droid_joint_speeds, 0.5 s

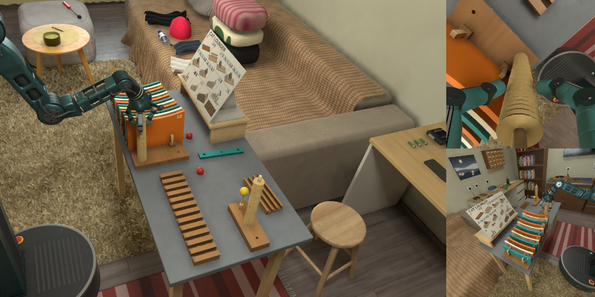R joints -4 15 97 8 -72 169, 527 53 987, 0 1 -100, -96 -27 -1, 43, tips 0 -30 152, 26 15 152, -25 15 152. Torso joints 832. Base. Camera 237 -1200 2014, 36 66 -66, 91 -39 11

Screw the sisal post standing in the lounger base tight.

[0.20, 0.17, -0.26, 0.87, -0.47, -1.47, 0.68, 0.000, -0.004, 0.000, 0.003, 0.003, 0.002, -0.002, 0.001, 0.000, 0.000, 0.000, 0.000, 0.000]
